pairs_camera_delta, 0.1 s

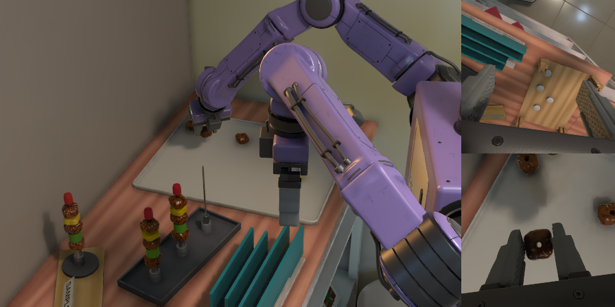R -64 -65 1897, -15 41 90, 95 -19 24, 34. L 91 65 1132, 3 83 56, -11 56 -82, 94. Base. Camera 1089, -3 -83 -56

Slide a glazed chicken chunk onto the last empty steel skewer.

R: position x=+0 y=+4 z=-76 rotation rx=-0.1 ry=-3.5 rz=-2.9 grip=-3 | L: position x=+0 y=+0 z=+0 rotation rx=+0.1 ry=+0.0 rz=+0.0 | base forward=+0 left=+0 turn_left=+0.0
